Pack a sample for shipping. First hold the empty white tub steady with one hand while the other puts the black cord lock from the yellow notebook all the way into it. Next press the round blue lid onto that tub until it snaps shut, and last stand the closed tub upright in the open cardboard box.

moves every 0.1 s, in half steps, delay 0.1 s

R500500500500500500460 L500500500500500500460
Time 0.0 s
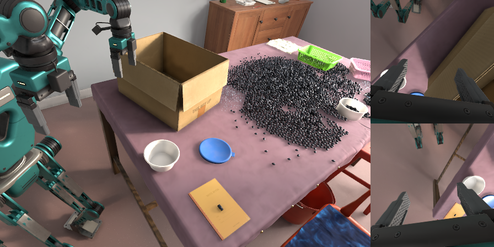C542 R433586346500600500532500595094e392545287 L450606442500600500531500595094e393559487

R510512503500500496460 L492498502495508497460
R526532510501498489460 L482494504486522492460
R541550518501496482460 L474492506477536488460e452554533
R549560522502496476460 L467490507473546483460e427540524
R556566524503496474460 L462486507469552481460e422546521
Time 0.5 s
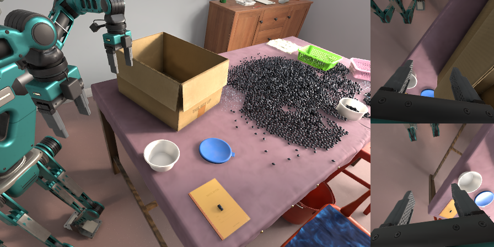C542 R441596350513599501529495596064e395548287 L445605443507598484554510583065e383569494

R562574525504496472464 L461484504466556475463e424558518
R567580528503496470500 L467484502464558469500
R569580529504496468500 L471484498466558466500
R569578529503494470500 L479482493468556462500
R569578529503494470500e529524527 L489482487470554459500
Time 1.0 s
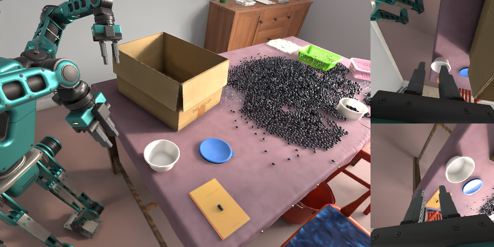C542 R459618357539592505522485596028e403554291 L436600442516583447592507539028e365586497

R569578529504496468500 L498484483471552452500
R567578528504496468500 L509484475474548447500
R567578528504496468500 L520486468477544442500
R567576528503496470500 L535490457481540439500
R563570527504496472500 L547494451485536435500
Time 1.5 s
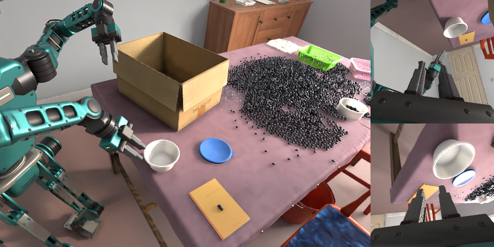C542 R478639365563577509513478597028e412565301 L440596435523557421593462500028e366600498

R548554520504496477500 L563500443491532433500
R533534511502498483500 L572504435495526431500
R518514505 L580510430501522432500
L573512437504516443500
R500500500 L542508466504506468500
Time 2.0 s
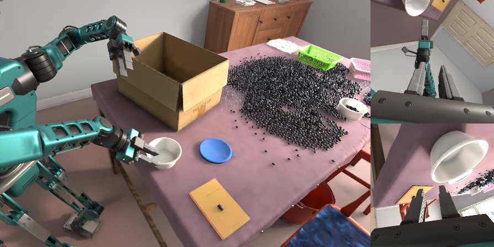C542 R485648368572569512508475596028e416573305 L459598417531538413552417482028e382603499

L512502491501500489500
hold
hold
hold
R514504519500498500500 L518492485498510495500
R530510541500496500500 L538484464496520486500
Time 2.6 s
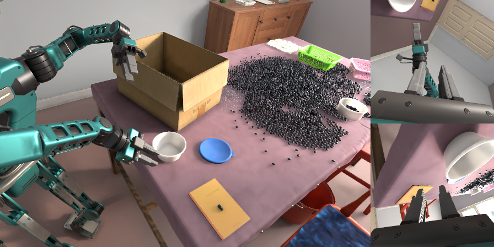C542 R486648370572569512507475597028e417574307 L462597415530536412546413481028e386602499

R539518553500494500500e516544541 L557486442495524479500
R539522553500494500500e518566533 L565488426499526472500
R534534534500496500500e515570522 L570498418504522468500
R528542515e509558516 L572510419505518466500
R519540506 L569522419509514466500
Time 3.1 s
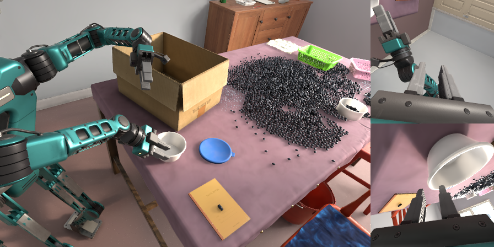C542 R496656380571569515504475597028e421589315 L480596395518531407517405473028e413595492

R514532503501500498480e502532505 L569530419513510464500
R506518501e504526502 L569536419516508463500
L569544424519506465500
L567550427521504466500
L569554428522502464500
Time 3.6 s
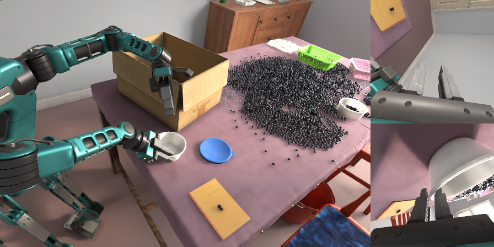C542 R498660381571568515504475597011e421594316 L498606374522539410483411457028e435592476

L568558430525502463500e557492429
L566560434527502463500e553488424
R500500500500500500497 L568564439529500464500e548492421
L568570442531500464500e540492419
L567574445534500464500e536492413
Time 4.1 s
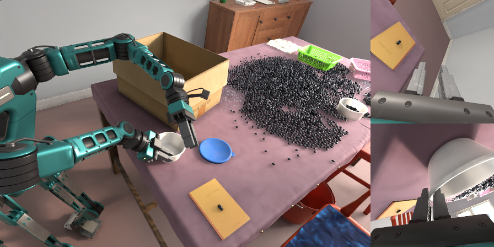C542 R498660381571568515504475597011e421594316 L517624355535551421455435438028e450590454

L566574447534500464500e533498406
L567576452535500465500e527502401
L567582457538498464500e522510393
L566582459540498465500e511516388
L561578463538500468500e505532387
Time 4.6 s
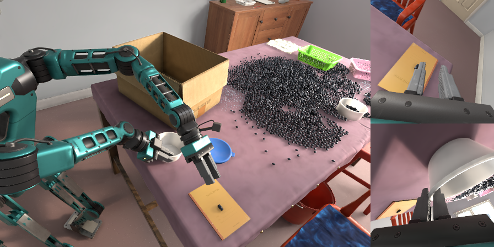C542 R498660381571568515504475597011e421594316 L534645342553561441440478423028e456592426

L549562472531500473500e498538408
L535544483521500482500e492530432
L520524493510498490500e492518464
hold
hold
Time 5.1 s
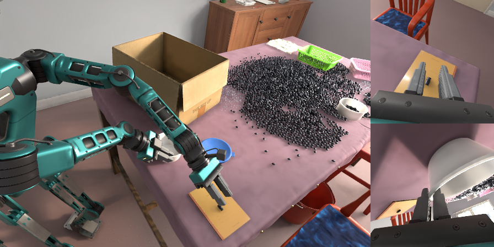C542 R498660381571568515504475597011e421594316 L542655337562561451438500422028e455599410

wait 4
L501500503
hold
hold
hold
R493488485
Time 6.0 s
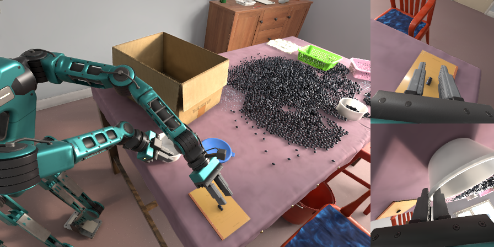C542 R498660381571568515504475597011e421594316 L542655337562561451438500421028e455599411

R486478467 L500502500
R478484449 L498516499
R474500443 L500532500500498500500
R482512458 L499540502
R490520481 L499538502500496500500
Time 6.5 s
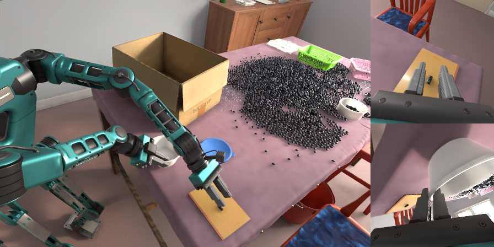C542 R493658370571568515504475597011e420589303 L542660338562561452439500421028e455603410

R496516495 L499530502
L500522500
L500520500
L500516500
R500500500 L500510500
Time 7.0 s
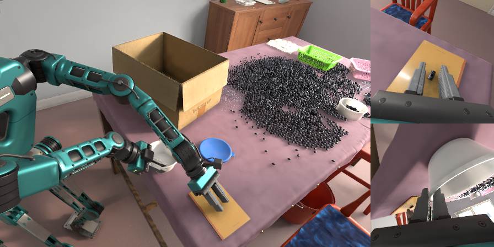C542 R492660368571568515504475597011e420590303 L542667338563561452440500420028e454607408

hold
hold
L500500500500500500472
hold
hold
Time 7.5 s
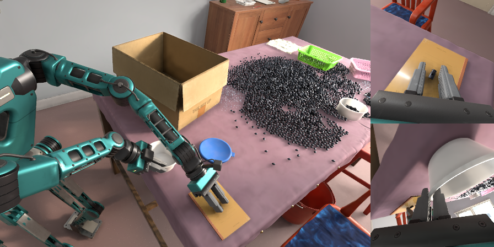C542 R492660368571568515504475597011e420591303 L542668338563561452440500420020e454608407

hold
hold
hold
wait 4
L499498497
hold
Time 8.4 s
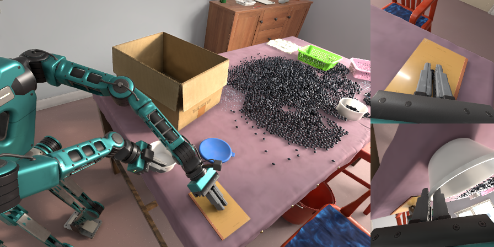C542 R492660368571568515504475597011e420591303 L542668338563561452440500420009e454608407

hold
hold
L500474500
L495448504502500501500
L478434524506502506500
